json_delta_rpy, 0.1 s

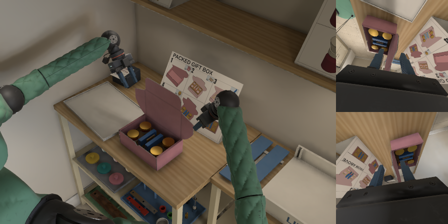R 828 -301 232, 22 48 -85, -90 44 1, 45. L 982 82 236, -20 -51 -84, 93 -37 0, 45. Base. Camera -239 -563 1225, 71 27 -65, 36 -93 0

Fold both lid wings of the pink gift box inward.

{"right": {"position": {"x": 1.9, "y": 3.1, "z": -3.6}, "rotation": {"roll": 0.2, "pitch": -0.1, "yaw": 0.6}}, "left": {"position": {"x": 3.3, "y": 0.1, "z": -4.9}, "rotation": {"roll": -0.1, "pitch": -0.1, "yaw": -0.5}}}
